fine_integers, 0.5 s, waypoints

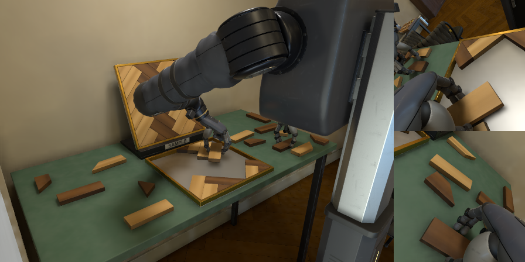R 294 -357 827, 0 0 -100, 100 -8 0, 46, tips 15 16 125, 24 77 126, 6 77 126, -10 40 66, -21 39 59. L 417 -66 841, 1 0 -100, 76 65 1, 39, tips 14 -20 124, 24 -74 125, 6 -74 125, -10 -43 55, -22 -42 51. Base. Camera -254 657 1339, 67 -63 -39, -68 -73 1
29382,-35705,82652,-23112,-21265,30,4599,1472,1573,12461,2383,7674,12584,628,7670,12581,-997,4001,6607,-2111,3920,5936,41747,-6647,84105,13212,28456,61,3917,1393,-1977,12413,2351,-7392,12513,606,-7397,12539,-1013,-4338,5544,-2196,-4185,5059,0,0,0

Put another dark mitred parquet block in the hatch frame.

29379,-35714,81774,-23117,-21274,28,2473,1646,3153,12220,2309,6823,12432,643,6835,12340,-997,4001,6357,-2111,3920,5636,41925,-6519,83590,13211,28446,66,2577,1384,-2124,12413,2357,-7343,12513,610,-7353,12538,-1026,-4367,5525,-2156,-4184,5057,15,0,1
